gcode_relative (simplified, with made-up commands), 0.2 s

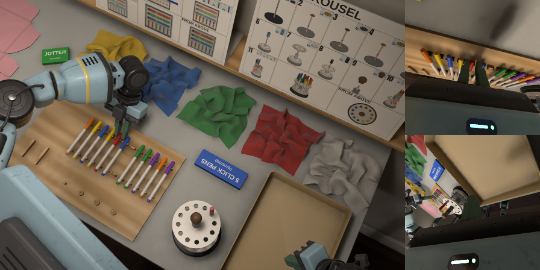R 625 -159 169, -10 51 -86, -11 -86 -50, 0. L 507 410 33, -47 -19 -86, 39 -92 -2, 14. Base. Camera 380 -150 1163, 25 33 -91, 80 -60 0

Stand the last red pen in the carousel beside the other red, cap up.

T1 G91 G1 X0.0 Y0.0 Z0.0 A0.0 B0.0 C0.0 S0.3
T2 G91 G1 X0.0 Y0.0 Z-4.5
